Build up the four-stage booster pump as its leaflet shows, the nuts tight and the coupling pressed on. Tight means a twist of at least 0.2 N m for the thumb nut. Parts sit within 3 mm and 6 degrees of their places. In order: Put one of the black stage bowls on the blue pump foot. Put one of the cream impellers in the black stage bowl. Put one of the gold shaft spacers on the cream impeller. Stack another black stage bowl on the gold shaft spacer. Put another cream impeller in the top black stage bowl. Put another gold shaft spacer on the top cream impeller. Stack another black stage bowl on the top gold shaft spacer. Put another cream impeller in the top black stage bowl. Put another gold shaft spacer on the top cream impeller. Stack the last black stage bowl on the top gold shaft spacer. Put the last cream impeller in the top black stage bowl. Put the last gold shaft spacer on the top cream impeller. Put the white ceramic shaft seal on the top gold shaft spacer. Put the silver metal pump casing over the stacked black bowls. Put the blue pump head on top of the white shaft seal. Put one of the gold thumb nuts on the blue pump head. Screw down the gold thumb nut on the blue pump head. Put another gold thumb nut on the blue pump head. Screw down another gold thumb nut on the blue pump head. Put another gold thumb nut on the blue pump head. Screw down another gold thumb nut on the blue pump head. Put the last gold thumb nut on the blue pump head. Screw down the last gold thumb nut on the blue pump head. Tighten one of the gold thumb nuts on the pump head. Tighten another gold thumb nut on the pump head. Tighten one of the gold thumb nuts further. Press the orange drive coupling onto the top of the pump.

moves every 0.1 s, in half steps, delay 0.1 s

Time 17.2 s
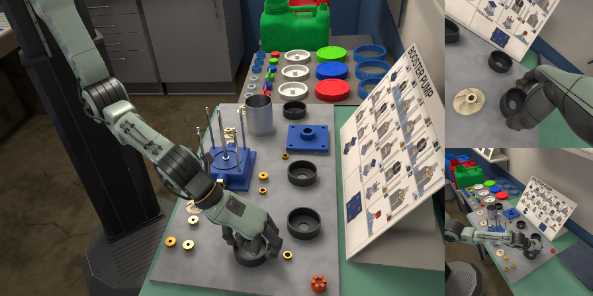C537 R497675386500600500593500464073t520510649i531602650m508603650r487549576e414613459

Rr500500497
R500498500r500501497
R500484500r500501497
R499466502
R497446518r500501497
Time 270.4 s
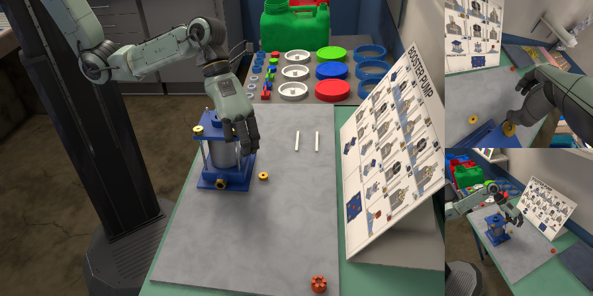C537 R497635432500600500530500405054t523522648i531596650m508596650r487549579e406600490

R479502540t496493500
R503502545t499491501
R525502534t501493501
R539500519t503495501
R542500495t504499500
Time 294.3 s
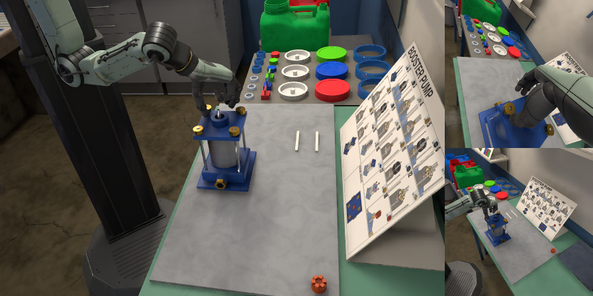C537 R482635475500600500589500546059t515517649i531595650m508595650r486548579e387604497

R500500540t506501500
R518500538t506504500
R537500524t505507500
R547500504t502508500
R540500481t499508500
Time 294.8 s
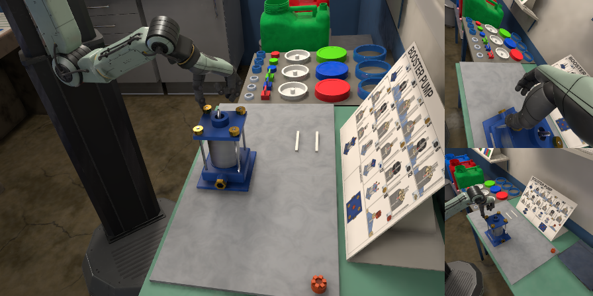C537 R484635484499600500589501546063t524513649i531595650m508595650r486548579e384604499

R528498462t495506500
R505500455t493502500
R483500457t492497500
R465500475t494493500
R455502497t497491500
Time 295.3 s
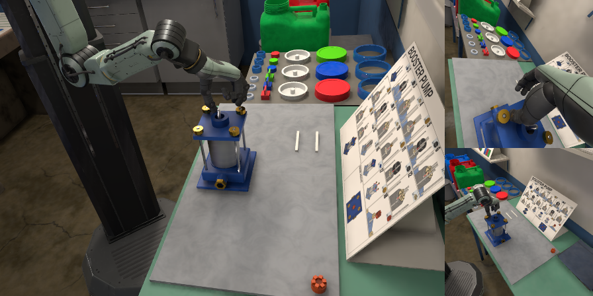C537 R487635475500600500589500546051t518525648i531595650m508595650r486548579e390603496

R462502520t500492500
R477500534t503494500
R498500542t506497500
R519500540t507501501
R536500522t506505501
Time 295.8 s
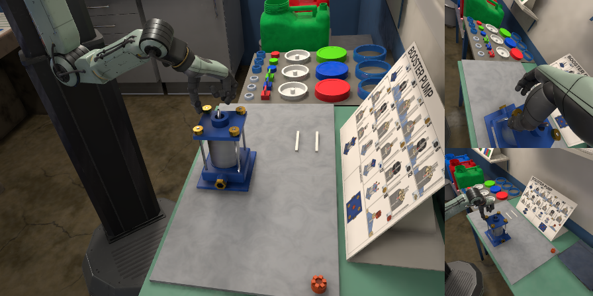C537 R480635482500600500588501547067t517509648i531595650m508595650r486548579e383604500

R547498502t503508501
R540500481t499510500
R528500462t494509500
R505500455t491504499
R483500457t491498500
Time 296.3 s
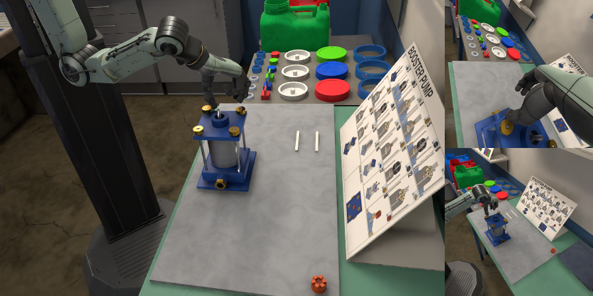C537 R489635480499600500589501546053t525523649i531595650m508595650r486548579e390603497

R465500473t493494500
R456500495t496491500
R462502520t500492500
R476500537t503494500
R498500542t506497501
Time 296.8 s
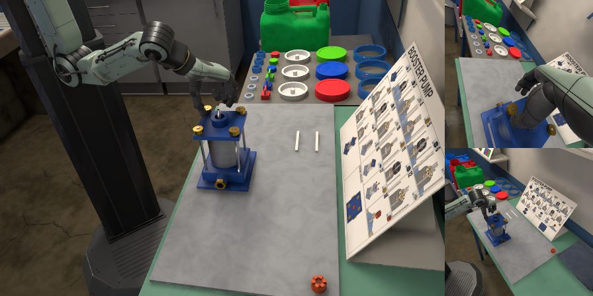C537 R480635477500600500589500547061t512515648i531595650m508595650r486548579e385604498

R520500538t507501501
R536500522t506505501
R545500505t503509500
R542500481t499511500
R530498461t495509499
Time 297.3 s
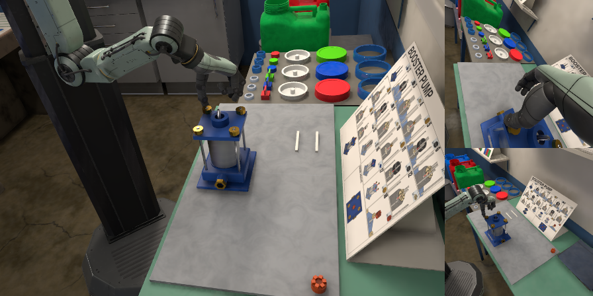C537 R486635484499600500589501546063t527513649i531595650m508595650r486548579e386604498

R507500454t491504500
R483502457t491499500
R465500473t494495500
R456500495t497492500
R464500519t500493500
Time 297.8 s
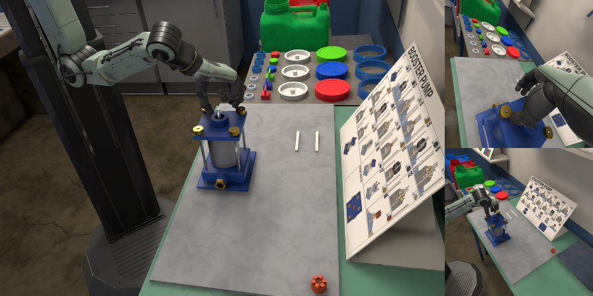C537 R484635475500600500589500546055t516521648i531595650m508595650r486548579e389603496

R478500536t503494501
R498500542t505497501
R519500540t507502501
R537500524t506506500
R547498504t503508500
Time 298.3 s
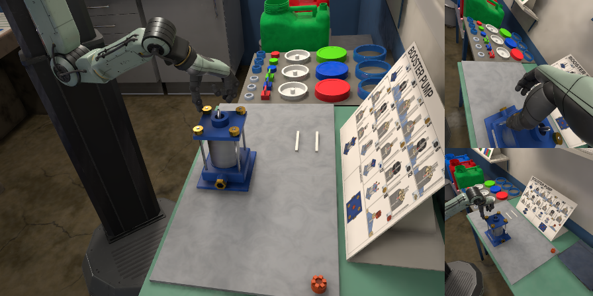C537 R482635483499600500589501547067t520509649i531595650m508595650r486548579e383604500

R542498481t499510500
R530498461t495509500
R509500453t490505500
R485500457t490499499
R465500475t492495500
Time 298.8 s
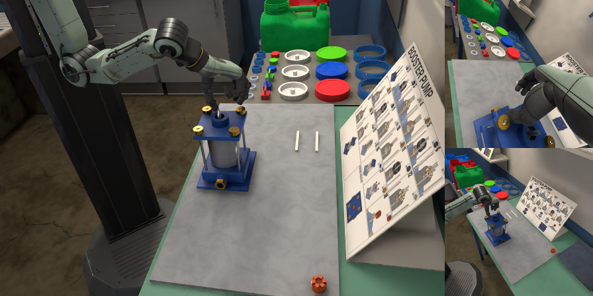C537 R488635477499600500589500546051t522525648i531595650m508595650r486548579e391603496

R456500495t495492500
R462500520t499493500
R476500537t503494500
R500500542t505497500
R521500540t507501501
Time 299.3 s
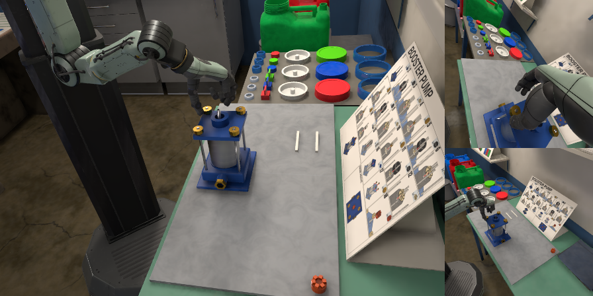C537 R479635480500600500589500547064t513512648i531595650m508595650r486548579e383604499

R539500524t506505501
R549498504t503508501
R544498480t499510500
R530500461t495508500
R508500451t490505499
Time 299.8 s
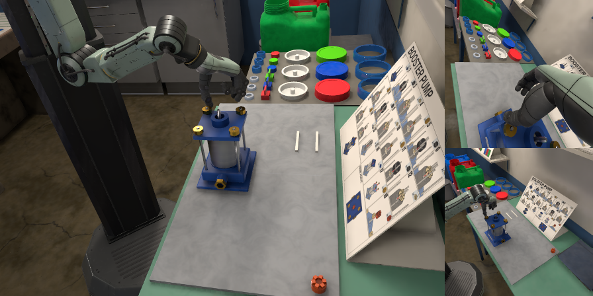C537 R488635482499600500589501546057t527519649i531595650m508595650r486548579e388603497

R482500455t492499500
R457500469t495496500
R445498485t498495500
R466498498t501496500
R492500500t502497500
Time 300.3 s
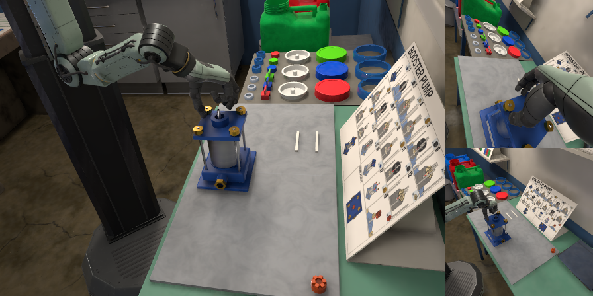C537 R480635474500600500589500546058t517518648i531595650m508595650r486548579e386604497

hold
Rt502499500
Rt501500500
hold
hold
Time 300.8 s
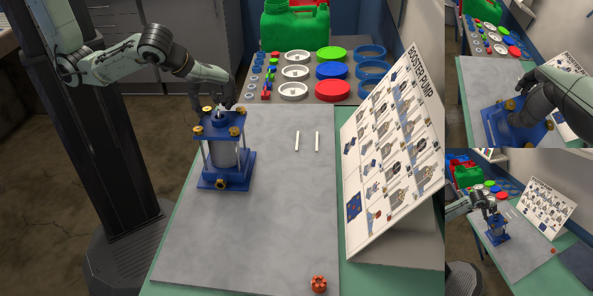C537 R480635473500600500589500547059t519517649i531595650m508595650r486548579e386604498

R498500501
hold
hold
R500498500
hold
